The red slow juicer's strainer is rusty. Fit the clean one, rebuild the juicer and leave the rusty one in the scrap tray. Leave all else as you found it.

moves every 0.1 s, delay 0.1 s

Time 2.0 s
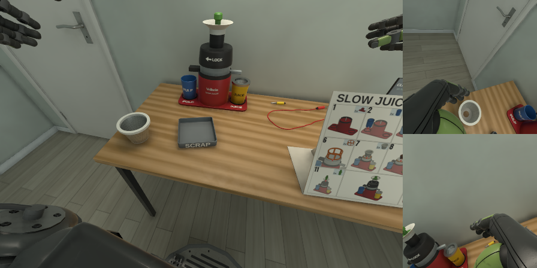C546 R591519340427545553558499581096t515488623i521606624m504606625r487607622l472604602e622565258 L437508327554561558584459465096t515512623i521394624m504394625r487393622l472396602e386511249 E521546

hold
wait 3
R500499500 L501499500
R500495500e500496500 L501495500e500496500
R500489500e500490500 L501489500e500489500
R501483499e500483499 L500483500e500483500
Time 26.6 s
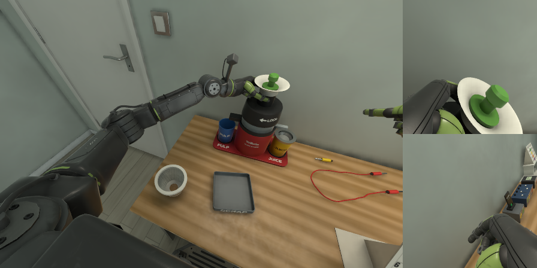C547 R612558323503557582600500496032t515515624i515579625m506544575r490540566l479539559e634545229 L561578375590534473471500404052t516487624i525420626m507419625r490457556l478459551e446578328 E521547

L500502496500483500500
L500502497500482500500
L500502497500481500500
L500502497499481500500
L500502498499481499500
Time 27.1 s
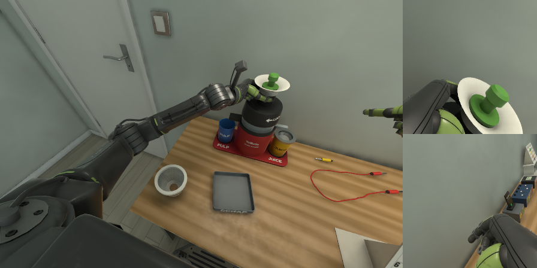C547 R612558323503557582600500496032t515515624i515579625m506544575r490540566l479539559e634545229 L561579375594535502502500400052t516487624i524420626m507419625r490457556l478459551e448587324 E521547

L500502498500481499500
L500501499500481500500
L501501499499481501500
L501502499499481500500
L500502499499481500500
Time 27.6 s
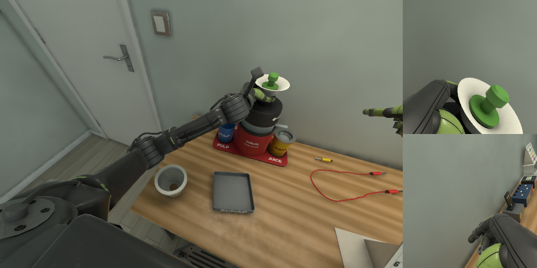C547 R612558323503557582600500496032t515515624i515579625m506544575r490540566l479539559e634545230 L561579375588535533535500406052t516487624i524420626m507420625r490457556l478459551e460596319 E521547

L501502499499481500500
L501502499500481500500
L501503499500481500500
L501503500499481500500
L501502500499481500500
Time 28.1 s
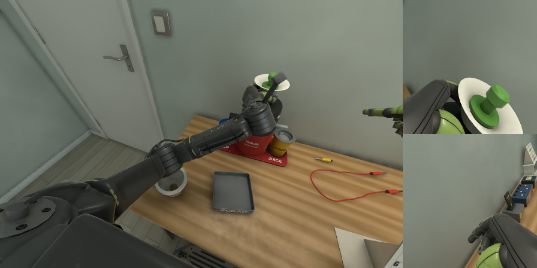C547 R612558323503557582600500496032t515515624i515579625m506544575r490540566l479539559e634545230 L561579375572534560564500423052t516487624i524421626m507420625r490457556l478459551e474598314 E521547

L501503500499482500500
R499499500 L501503501499484500500
L500503501499489500500
hold
L499503502499498500500
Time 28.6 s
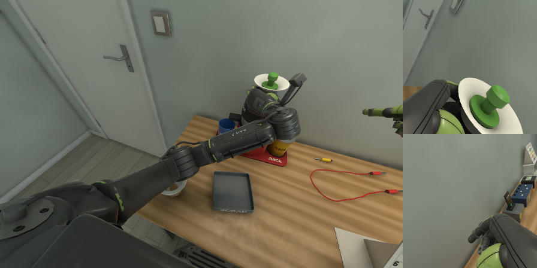C547 R612558323503557582600500496032t515515624i515579625m506544575r490540566l479539559e634545230 L561579374555535576581500441052t516487624i524421626m507420625r490457556l478459551e487596310 E521547

hold
hold
R492502508499498500500 L498491501e501489507
R484506516498496499500 L498479500e500479514
R475510525497494499500 L496466500e499471519
R469512529496493499500 L491461498500501500500e494470520
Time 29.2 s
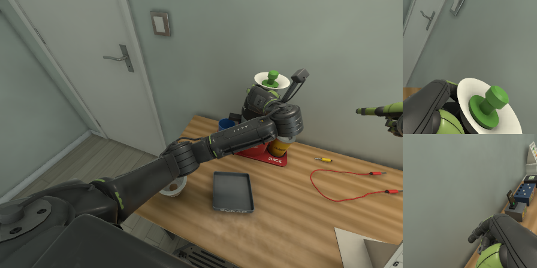C547 R609560326501558581600500499032t515515624i515579625m506544575r490540566l479539559e632545233 L560576374555535576581500442052t515487624i524421626m506420625r490457556l478459551e487592313 E521547

R466513531496492499500 L477464500500504500500e480481520
R466513532496491499500 L463474505500506500500e465495518
R466514534496491499500 L451487510500508500500e452508514
R466514535496491499500 L447494513500509500500e443512510
R466515534496492499500 L445499514500510500500e439512506
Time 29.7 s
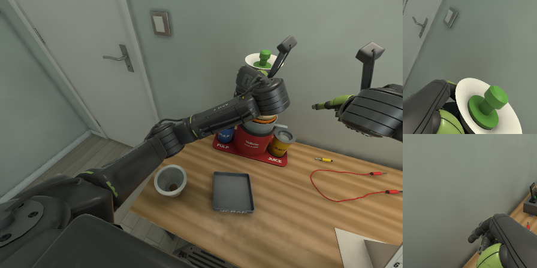C547 R592568343490565576599499514032t515515624i515579625m506544575r490540566l479539559e625546252 L547561376561535571576499435052t514487624i524421626m506420625r490457556l478459551e473585322 E521547

R467514533496492499500 L446499513501510500500e438509501
R467514533496491500500 L446499513501509500500e437505497
R467513533497491500500 L446498513500509500500
R468514532497492499500 L446499513500510501500
R470513530497492499500e474502525 L447499512500510501500
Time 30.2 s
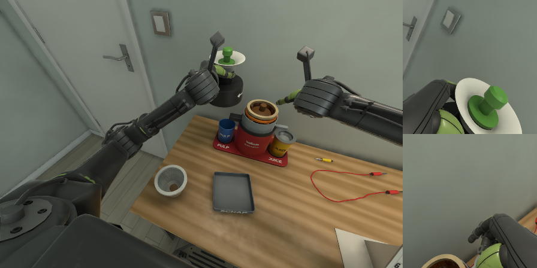C547 R574577362479570568596499530032t515515624i515579625m506544575r490540566l479539559e614548268 L518561383572535559563499423052t514487624i524421626m506420625r490457556l478459551e440589321 E521547

R476509523497494500500e479501519 L449499512500509500500e441490481
R484505515498496500500e485503513 L452498511500508500500
R493502507e492503507 L461496509500507500500
R499501501500499500500e497501502 L474499506500505500500t504469494e473492487
L488499502
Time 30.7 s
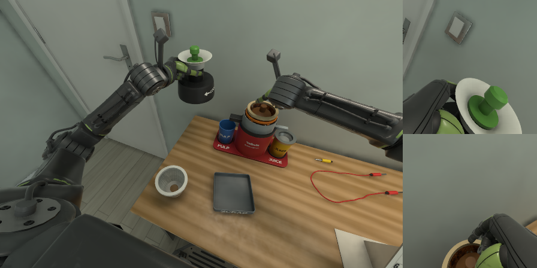C547 R563583373474574562592500539032t515515624i515579625m506544575r490540566l479539559e605550277 L493562389581535546550499413052t514487624i524421626m506420625r490457556l478459551e411585310 E521547

hold
hold
hold
L500499499
hold
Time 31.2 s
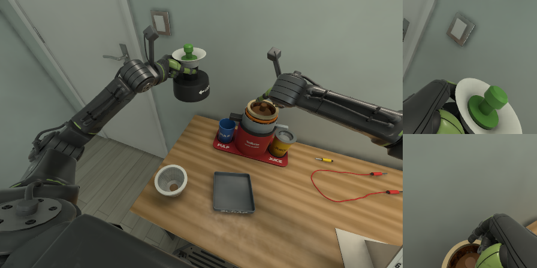C547 R563582373474574562592500539032t515515624i515579625m506544575r490540566l479539559e605549277 L489561390582535545548499412052t515487624i524421626m506420625r490457556l478459551e407583309 E521547

R501499498 L501498498
R502499498 L502498498t505468493
hold
hold
L501498498
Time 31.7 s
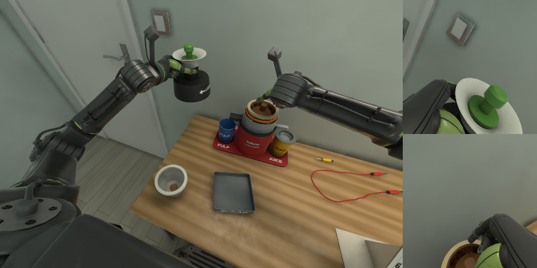C547 R563582373474574562592500539032t515515624i515579625m506544575r490540566l479539559e605549277 L489561390582535545548499412052t516487624i524421626m506420625r490457556l478459551e407583309 E521547

hold
R501503498t500505500i500495500
R500512497
R500518496i500495500
R501517497t500504500i500495500
R501511498t500504500i500495500
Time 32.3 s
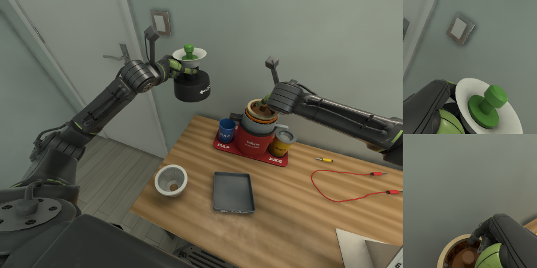C547 R563588372473574562592500539025t515519624i515574626m506544575r490540566l479539559e605552277 L490561390582535545548499412052t516487624i524421626m506420625r490457556l478459551e408583309 E521547

R501505498t500504500i500495500 L500498498500501500500
Rt500504500i500494500
Rt500504500i500494500
R500499499t500504500i500494500
Rt500505500i500494500 Lt502468493
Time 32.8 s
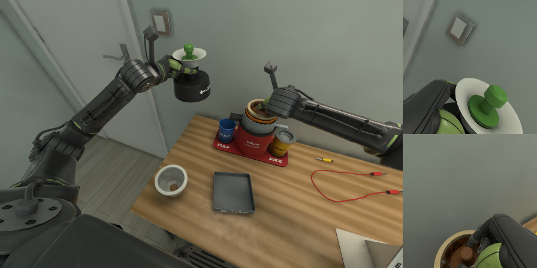C547 R563590372474574562592500539015t515525624i515566626m506544575r490540566l479539559e605554277 L490561390583535544548499412052t516487624i524421626m506420625r490457556l478459551e407583309 E521547

Rt500505500i500499500
Rt500505500
Rt500502499i501494498
Rt500506498i502487497m500500498r500500498l500500499
Rt500511497i502482495m500500497r500500497l500500497
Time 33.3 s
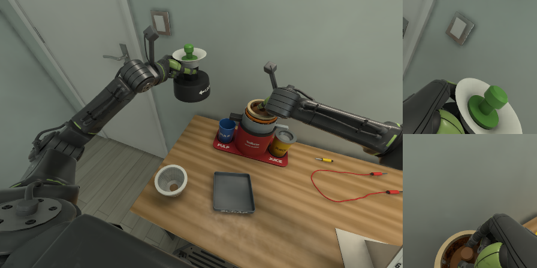C547 R563590372474574562592500539010t515529625i515564626m506544575r490540566l479539559e605554277 L490561390582535544548499412052t515487624i524421626m506420625r490457556l478459551e407583309 E521547

Rt501514496m500500497
Rt501515496i502485495m500500497r500500497l501500497
Rm500500497r500500497l501501497
Rm500500497
Rm500500497r500500497l500500498
Rm500500497l500500498
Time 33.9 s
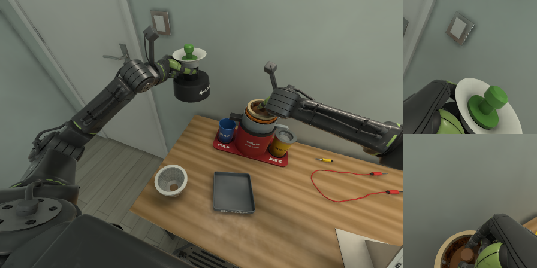C547 R563590372474574562592500539009t515528624i515562626m506544569r490540560l479540554e605554277 L489561390582535544548499412052t515487624i524421626m506420625r490457556l478459551e407583309 E521547

Rm500500497r500501497l500500498
hold
R500492498t502515496m500500497l500501499
R501480498e499489501
R501467499m500501497r499501499l500501499e499480500
R501457498
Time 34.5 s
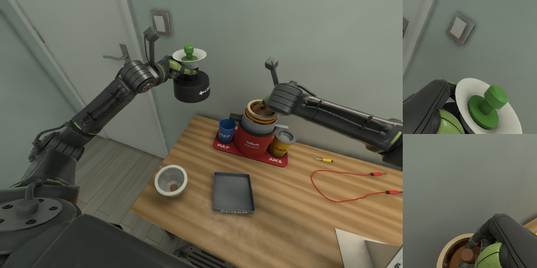C547 R563586372474574562592500539009t514528624i515561626m507544564r490541557l479541552e605553277 L489562390582535544548499412052t515487624i524421626m506420625r490457556l478459551e407583308 E521547

R495457495500499500500
R486458492501497500500t503515496r500501499l500501499
R473473487500494500500
R461489482500492500500e491492506 Lt504468493
R454501478500491500500e489496508
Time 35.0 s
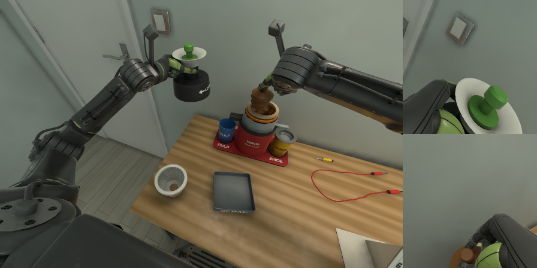C547 R554567368470574561589500545010t515528624i515561626m507545563r490542556l478542551e604542277 L490561390582535544548499412052t515487624i524421626m506420625r490457556l478459551e407583309 E521547

R452503477500490500500e487498509
R452505477500489500500e485502510
R452504477500489500500e485503510
R453507478500490500500e483504511
R454511479500490500500e479503512
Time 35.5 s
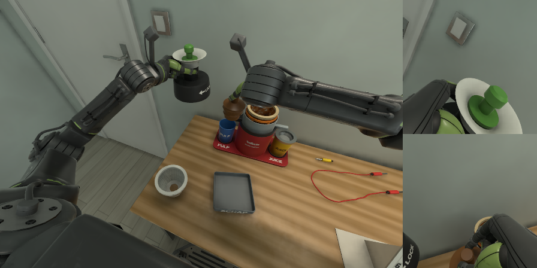C547 R528570356459574554579500561010t515528624i515561626m507545563r490542556l478542551e597541282 L490561390582535544548499412052t515487624i524421626m506420625r490457556l478459551e407583309 E521547

R458521480500491500500
R464530482500492500500 L501498499
R474540486500494500500
R484547491500496501500e490526506
R492551495e493526503
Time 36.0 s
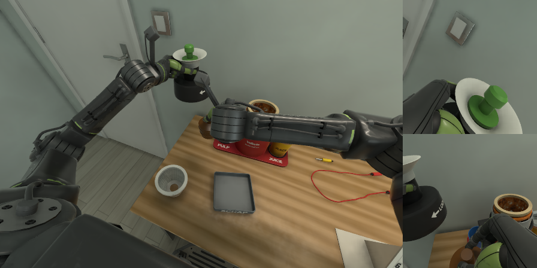C547 R509587347453574548570499571010t516528624i515561626m507545563r490542556l478542551e588549287 L490561390582535544548499412052t515487624i524421626m506420625r490457556l478459551e408583309 E521547

R498551497e495537500
R500552498e497548496
R501552499500500500500e498549492
R501550498e496546490
R501544498e496543488
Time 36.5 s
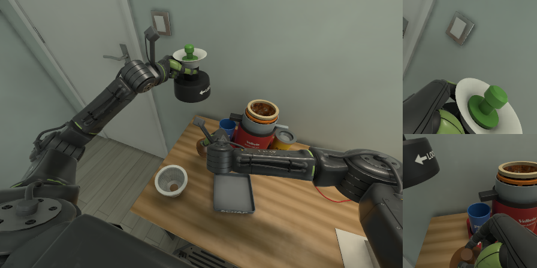C547 R507616347452574547570500572010t515528624i515561626m507545563r490542556l478542551e585570286 L490561390582535544548499412052t515487624i524421626m506420625r490457556l478459551e408583309 E521547

R501534498e496535488
R501522498
R501513499
R501510499
R501506499
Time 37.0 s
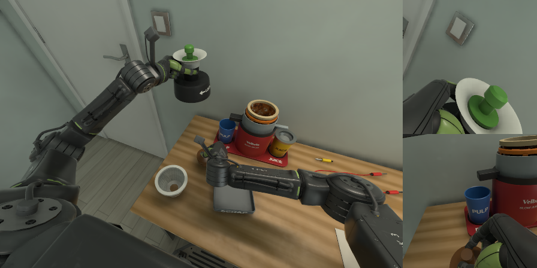C547 R507631347452574547570500572010t515528624i515561626m507545563r490542556l478542551e584585281 L490562390582535544548499412052t515487624i524421626m506420625r490457556l478459551e408583309 E521547

hold
hold
R500498499
hold
hold
